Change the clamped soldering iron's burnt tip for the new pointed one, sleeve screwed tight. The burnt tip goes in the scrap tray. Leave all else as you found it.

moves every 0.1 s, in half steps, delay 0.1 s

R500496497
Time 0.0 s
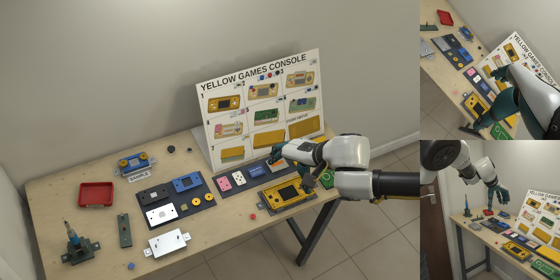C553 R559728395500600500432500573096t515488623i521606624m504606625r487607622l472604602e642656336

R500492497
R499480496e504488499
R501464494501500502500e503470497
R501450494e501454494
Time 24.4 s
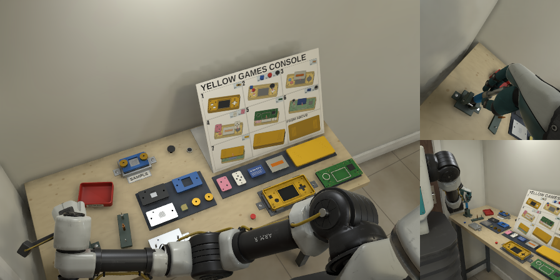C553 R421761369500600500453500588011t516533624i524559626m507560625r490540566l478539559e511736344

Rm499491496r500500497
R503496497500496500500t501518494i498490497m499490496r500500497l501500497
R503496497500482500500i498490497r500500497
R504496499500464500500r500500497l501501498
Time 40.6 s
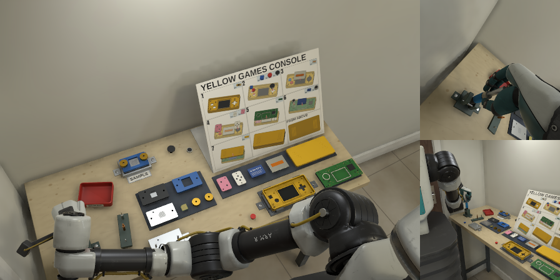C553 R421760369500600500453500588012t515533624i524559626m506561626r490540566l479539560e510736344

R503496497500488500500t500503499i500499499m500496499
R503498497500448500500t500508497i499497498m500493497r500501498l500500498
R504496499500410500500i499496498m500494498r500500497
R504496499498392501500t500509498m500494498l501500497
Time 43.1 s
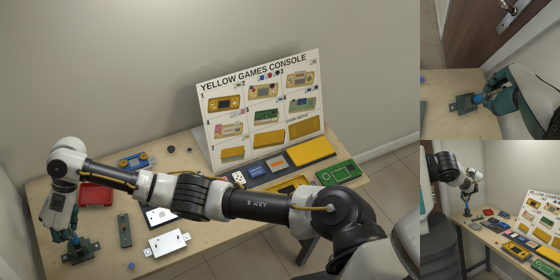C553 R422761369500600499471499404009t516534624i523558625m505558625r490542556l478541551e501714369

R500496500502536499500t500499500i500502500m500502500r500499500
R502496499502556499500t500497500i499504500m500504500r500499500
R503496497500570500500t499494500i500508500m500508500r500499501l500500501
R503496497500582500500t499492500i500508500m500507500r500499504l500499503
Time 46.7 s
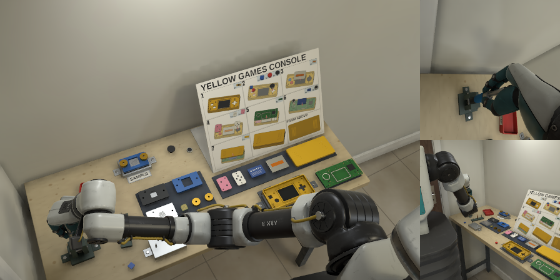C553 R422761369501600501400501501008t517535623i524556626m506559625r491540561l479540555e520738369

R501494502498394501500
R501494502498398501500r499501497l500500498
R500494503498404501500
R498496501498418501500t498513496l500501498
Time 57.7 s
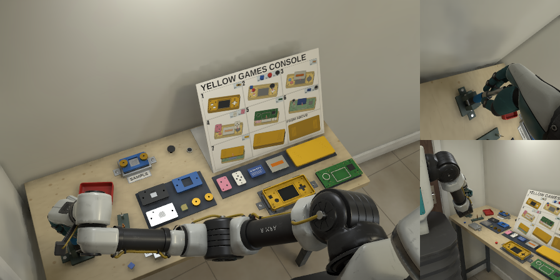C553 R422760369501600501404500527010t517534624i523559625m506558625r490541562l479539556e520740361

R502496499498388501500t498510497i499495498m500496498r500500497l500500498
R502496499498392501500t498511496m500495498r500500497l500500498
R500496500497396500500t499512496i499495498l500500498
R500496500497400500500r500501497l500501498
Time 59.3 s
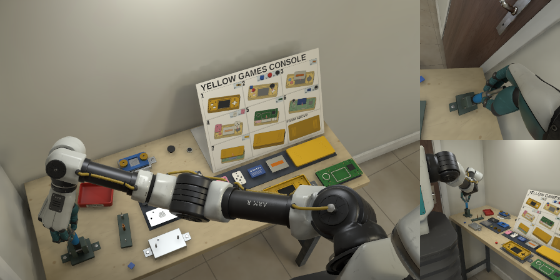C553 R421760370500600500471500404009t516534623i523559624m506558624r490543556l478541551e500714369

hold
hold
R500496497500502500500t497508497i499497499m500496498
R500496497500504500500t500502499i499499499m500499499
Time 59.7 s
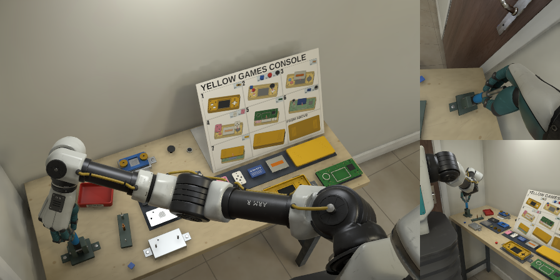C553 R421760370500600500471500404009t516534623i524558625m506558624r490543556l478541551e500714369

R500496497500510500500t500499500i500502500m500501500
R500496497502520499500t500497500i500504500m500504500
R502496499502542499500t500495500i500506500m500507500r500500501
R503496497500564500500t499494500i500507500m500507500r500498503l500499504
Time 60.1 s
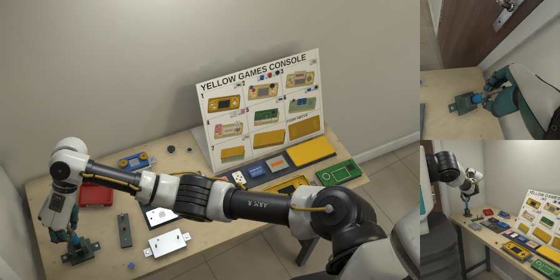C553 R421760369500600500457500410017t516530624i524562625m506562624r490543556l478541551e504719371

R506496498500576500500m500505501r500498506l500499503
R506494498500584500500r500499504l501497504
R505496496500592500500t500500501l501499504
R503498495498602501500r500500502l500499504
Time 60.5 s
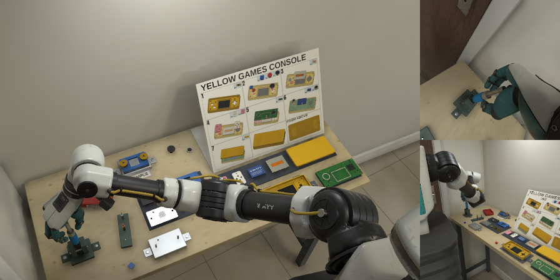C553 R421760370501600501415501447026t515526624i524568625m506567625r490541561l479539556e517731375

R501498494498606501500
R502496496500608500500r500500502l500500502
R502496496502608499500r500500502
R502498496502610499500r500500502
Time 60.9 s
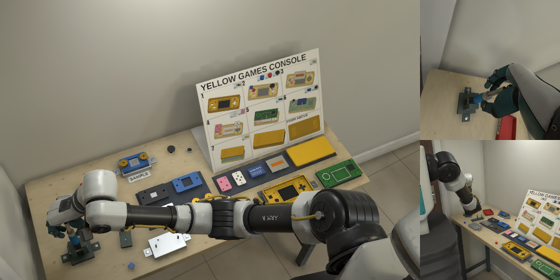C553 R421760369500600499402500519026t515527625i524568625m506567625r490541564l478539559e520740364

R502498499502610499500r500500502
R502498499502610499500
R502496496502606499500
R502496496503570497500
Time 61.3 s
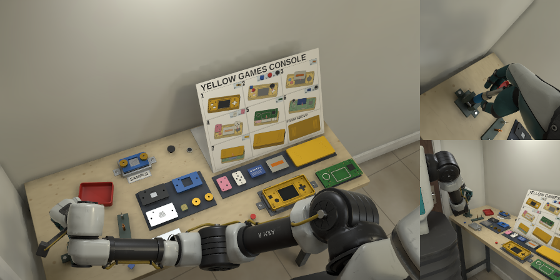C553 R421760369499600499442500581026t515527625i524568625m506567625r490541566l478539560e513738347

R502496496503532497500
hold
R504496499
hold
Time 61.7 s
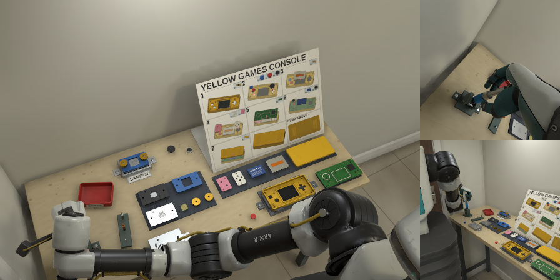C553 R421760369500600500454500589026t515527625i524568625m506567625r490541566l478539560e510736344

Rt500506500i500497501m500495500
hold
Ri500496500m500495500
Rt500505500i500493500m500495500
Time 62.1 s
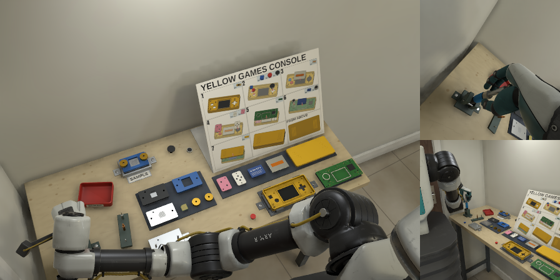C553 R421760369500600500453500589016t515532625i524565626m506562625r490541566l478539560e510736344

Rt500505500m500495500
Rt500505500i500494500m501500500
R502496499500480500500t500500499i500493499m500501499
R502496499500440500500t500504499i499497499m500497499
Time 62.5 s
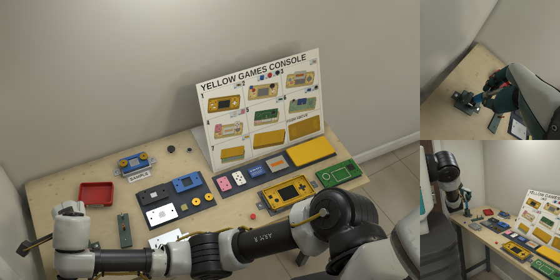C553 R421760369500600500450500587011t515534625i524558626m506562626r490541566l478539560e511736344

R503496500500404500500t500510497i499497499m500493498r500500499l501500499
R506496501498390501500t501516495i498496498m500491497r500500497l501500497
R506496501498386501500t501519493i498493497m500491496
R503496500498386501500t500518494m499491496r500500497l501500497
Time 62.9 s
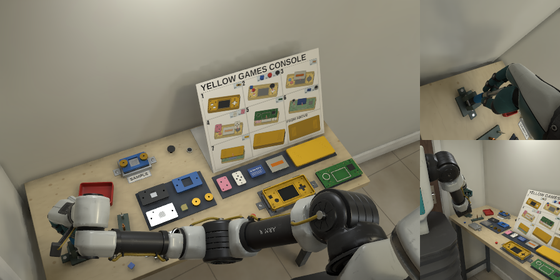C553 R422760369501600500406501534009t517535625i524558626m507560626r490541563l479539557e519741359

R501496502500386500500i499492497r500500497l501500497
R501494502498390501500t498517494
R501494502498392501500t497517494m500492497r500500497l500500498
R500494500498394501500
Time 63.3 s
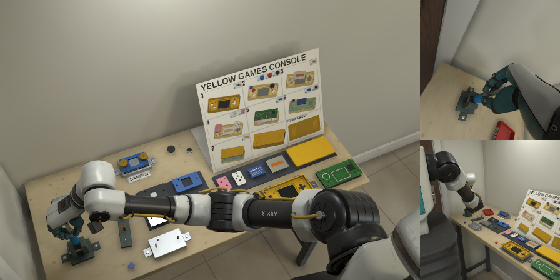C553 R422760369501600501409501458007t518536625i524557625m506559625r490540560l479539554e519733374

R498494501498398501500i498494498r500501497l500501498
R498494501498414501500
R498494501498426501500
R497496500498434501500t495516494r499501498l500501499
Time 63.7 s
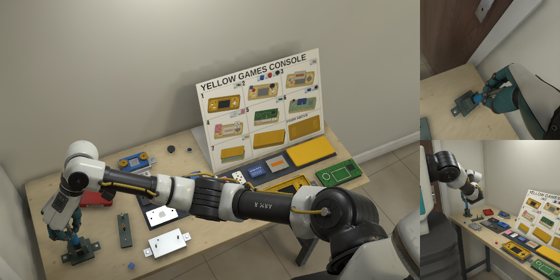C553 R422760369500600501450501413007t519536625i524557625m506559625r491541558l479540552e507722373

R499494498498450501500
hold
Rt494516494r500502499l500501499
hold
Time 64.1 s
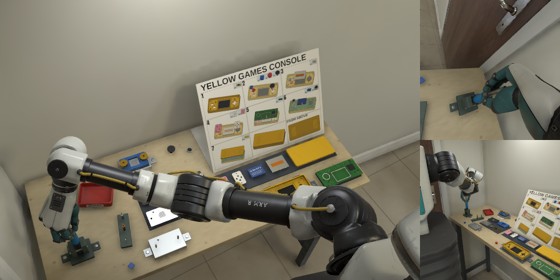C553 R422760370500600500470500405007t519536624i524557625m506559626r490542556l478541551e501714369

hold
R503496497500500500500
Rt493516494i499494498
hold
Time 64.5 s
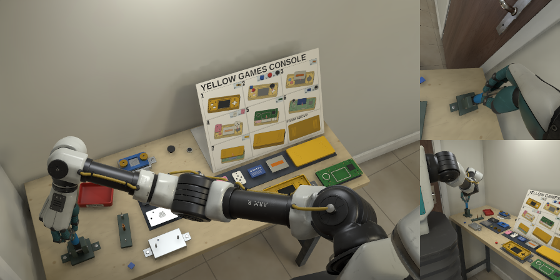C553 R422760370500600500471500404007t517536624i524557625m506560626r490543556l478542551e501715369

hold
R497496497t495513496i499496499m500493497
R497496497500502500500t498505499i500498500m500497499
R496496498501510502500t500499500i500501500m500501500
